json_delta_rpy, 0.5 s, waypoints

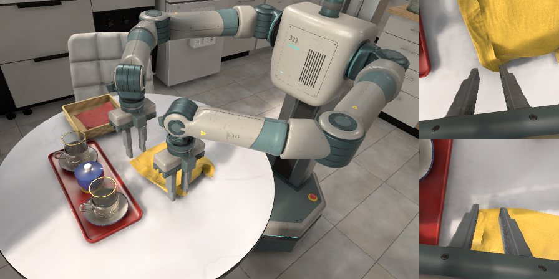R 713 -177 766, 0 0 -100, -100 0 0, 36. L 713 38 767, 0 0 -100, -100 0 0, 36. Camera 1058 428 1409, -58 -50 -64, -72 69 11

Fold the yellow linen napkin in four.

{"right": {"position": {"x": 0.0, "y": 0.0, "z": 2.0}, "rotation": {"roll": 0.0, "pitch": -0.2, "yaw": -0.6}}, "left": {"position": {"x": -1.4, "y": -1.5, "z": 4.0}, "rotation": {"roll": -0.3, "pitch": -0.2, "yaw": 0.1}, "grip": 0.29}}
